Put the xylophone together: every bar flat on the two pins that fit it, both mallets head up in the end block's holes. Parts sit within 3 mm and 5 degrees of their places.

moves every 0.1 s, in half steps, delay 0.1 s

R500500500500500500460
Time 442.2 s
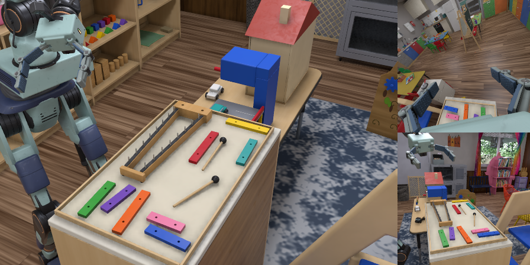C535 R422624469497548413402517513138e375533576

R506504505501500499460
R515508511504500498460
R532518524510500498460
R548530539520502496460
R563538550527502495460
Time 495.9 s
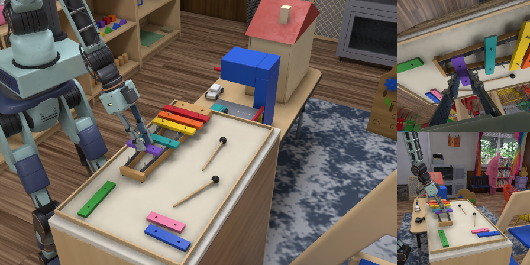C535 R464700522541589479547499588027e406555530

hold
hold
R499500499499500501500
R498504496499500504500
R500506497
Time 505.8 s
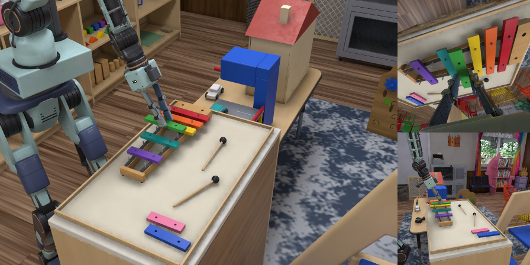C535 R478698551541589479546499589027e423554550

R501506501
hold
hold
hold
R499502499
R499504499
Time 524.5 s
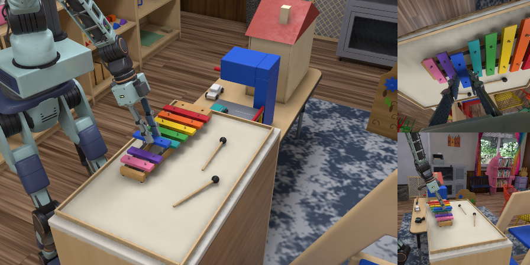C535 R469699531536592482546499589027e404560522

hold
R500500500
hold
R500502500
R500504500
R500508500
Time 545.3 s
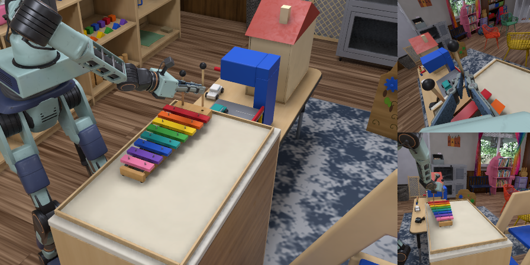C535 R505688582578540549553500415006e410599500

hold
R500500500
hold
R500502500
R499504499497500500500
R499506499
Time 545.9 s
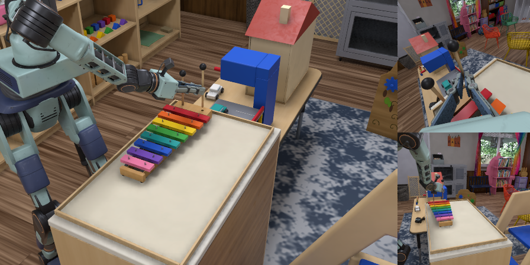C535 R505689582578541548553500415006e411598500

R500508500
R500510500
R500512500
R500512500
R500512500
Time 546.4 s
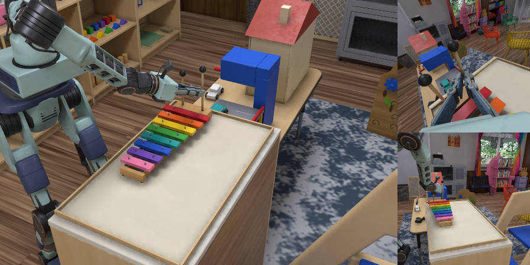C535 R505692582577541548553500415006e412600500

R500510500
R500510500
R500510500
R500510500
R500510500
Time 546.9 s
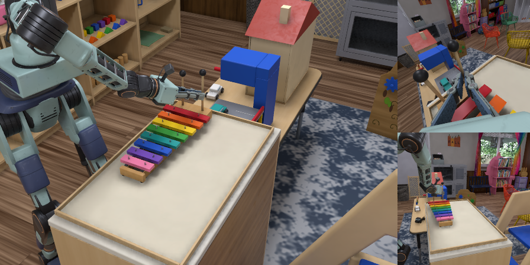C535 R505695582577541548553500415006e413603500

R500510500
R500510500
R500510500
R500510500
R500510500
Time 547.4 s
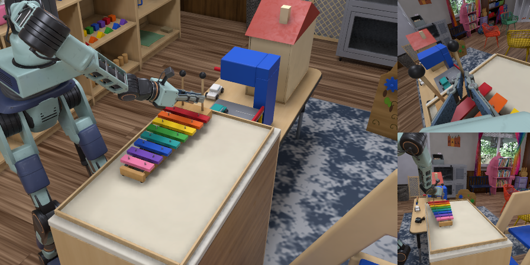C535 R505697582578541548553500415006e414605500

R500510500e498514496
R500510500
R500506500
R499502501500500500519
hold
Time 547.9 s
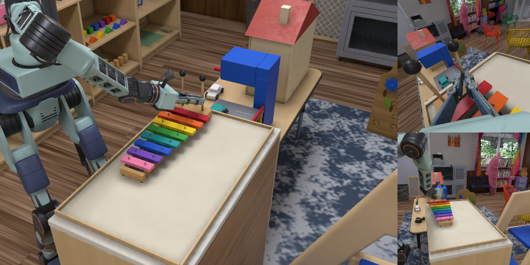C535 R505699582578541548553500415013e414608499

R500500500
hold
hold
hold
hold
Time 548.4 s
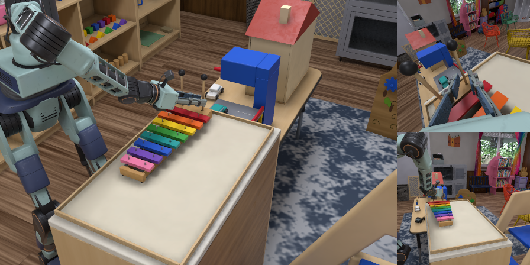C535 R505699582578541548553500415026e414607500

hold
R493498496500500500514
R483496489
R468494481
R457490473
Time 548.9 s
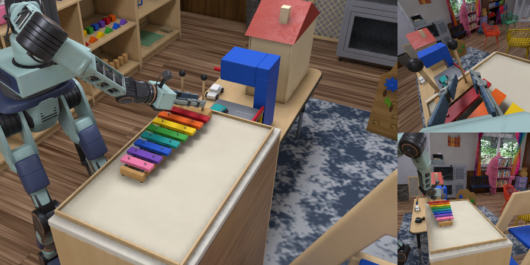C535 R502699580578541548553500415040e410606498

R448482468e430488476
R446474466
R449464469
R455456472
R461456474
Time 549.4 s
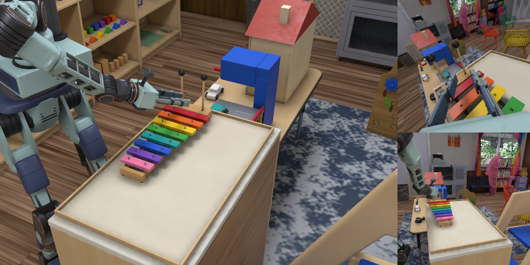C535 R487689571578541548553499415040e391599494

R467458480e429474497
R477470487
R487480491
R494492497
R499498499
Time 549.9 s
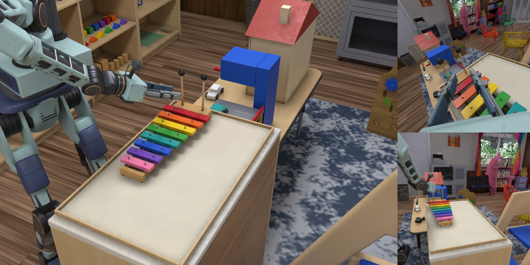C535 R482683568577541548553499415040e379594494

R500500500
hold
hold
hold
hold
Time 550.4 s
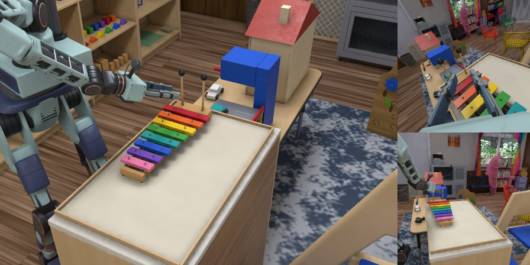C535 R482683568577541548553499415040e378594494

hold
hold
hold
hold
hold
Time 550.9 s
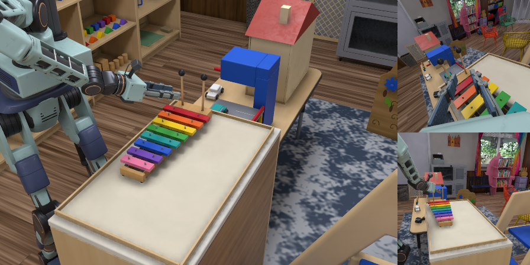C535 R482683568577541548553499415040e378594494

done
